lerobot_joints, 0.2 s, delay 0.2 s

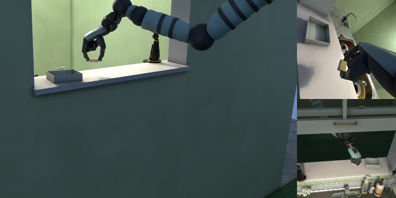R joints -2 40 73 -4 -74 -14, 698 32 1185, 5 -16 -99, 96 27 1, 19, tips 15 22 124, 22 69 125, 5 44 66, -12 41 59, -27 39 54. Torso joints 522. Base. Camera -32 1375 1454, 33 -90 -27, -93 -35 5
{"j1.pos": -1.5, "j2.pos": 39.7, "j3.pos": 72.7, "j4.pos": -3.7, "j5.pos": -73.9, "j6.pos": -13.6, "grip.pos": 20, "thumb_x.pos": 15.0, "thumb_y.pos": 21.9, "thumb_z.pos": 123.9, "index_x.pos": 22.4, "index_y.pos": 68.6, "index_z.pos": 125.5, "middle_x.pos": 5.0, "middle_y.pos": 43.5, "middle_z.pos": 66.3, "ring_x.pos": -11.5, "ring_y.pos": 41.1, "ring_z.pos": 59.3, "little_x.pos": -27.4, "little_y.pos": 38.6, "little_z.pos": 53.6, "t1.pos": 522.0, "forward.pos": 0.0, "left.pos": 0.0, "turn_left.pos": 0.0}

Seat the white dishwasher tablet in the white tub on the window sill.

{"j1.pos": -11.8, "j2.pos": 45.5, "j3.pos": 61.7, "j4.pos": 10.6, "j5.pos": -68.4, "j6.pos": -20.8, "grip.pos": 4, "thumb_x.pos": 16.0, "thumb_y.pos": 27.3, "thumb_z.pos": 123.1, "index_x.pos": 21.4, "index_y.pos": 62.8, "index_z.pos": 124.3, "middle_x.pos": 5.0, "middle_y.pos": 43.5, "middle_z.pos": 66.7, "ring_x.pos": -11.4, "ring_y.pos": 41.0, "ring_z.pos": 58.9, "little_x.pos": -27.1, "little_y.pos": 38.7, "little_z.pos": 53.5, "t1.pos": 522.0, "forward.pos": -0.1, "left.pos": -0.1, "turn_left.pos": 0.0}
